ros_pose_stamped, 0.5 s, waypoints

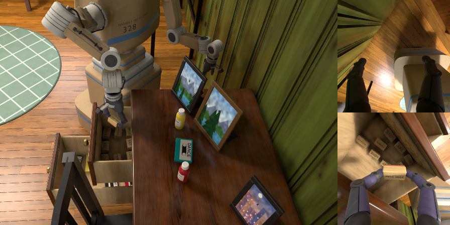R 394 -432 709, -1 0 -100, -100 -1 1, 44, tips 0 -29 146, 0 31 146. L 410 244 496, -7 0 -100, 0 -100 0, 126, tips 0 75 146, 0 -74 147. Camera 1013 -960 1709, -37 54 -76, 77 64 8
right_pose: {position: {x: 0.3937, y: -0.4318, z: 0.7093}, orientation: {x: 0.711, y: -0.704, z: -0.003, w: 0.003}}
right_gripper: {position: 0.0440}
right_thumb: {thumb_x: 0.0000, thumb_y: -0.0292, thumb_z: 0.1459}
right_index: {index_x: 0.0000, index_y: 0.0315, index_z: 0.1462}
left_pose: {position: {x: 0.4095, y: 0.2440, z: 0.4960}, orientation: {x: 0.999, y: 0.000, z: -0.035, w: 0.001}}
left_gripper: {position: 0.1261}
left_thumb: {thumb_x: 0.0000, thumb_y: 0.0746, thumb_z: 0.1460}
left_index: {index_x: 0.0000, index_y: -0.0741, index_z: 0.1465}

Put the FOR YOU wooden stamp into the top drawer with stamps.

right_pose: {position: {x: 0.3927, y: -0.4321, z: 0.6614}, orientation: {x: 0.710, y: -0.704, z: -0.002, w: 0.003}}
right_gripper: {position: 0.0291}
right_thumb: {thumb_x: 0.0000, thumb_y: -0.0126, thumb_z: 0.1411}
right_index: {index_x: 0.0000, index_y: 0.0076, index_z: 0.1393}
left_pose: {position: {x: 0.3981, y: 0.2445, z: 0.4309}, orientation: {x: 0.998, y: 0.000, z: -0.059, w: 0.000}}
